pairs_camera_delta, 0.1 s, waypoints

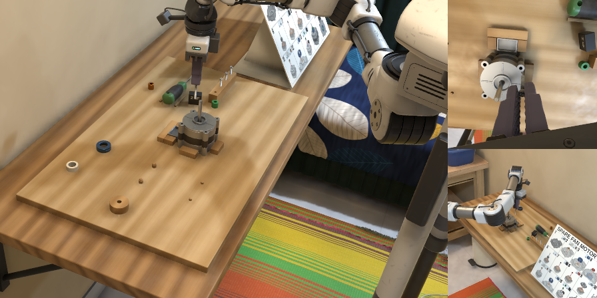R -64 -165 1404, -9 79 61, 8 -60 79, 8. Base. Camera 898, 9 -79 -60

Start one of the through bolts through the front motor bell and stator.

position x=-3 y=+18 z=+11 rotation rx=-0.1 ry=-0.3 rz=-0.2 grip=-7 | base forward=-1 left=+0 turn_left=+0.0
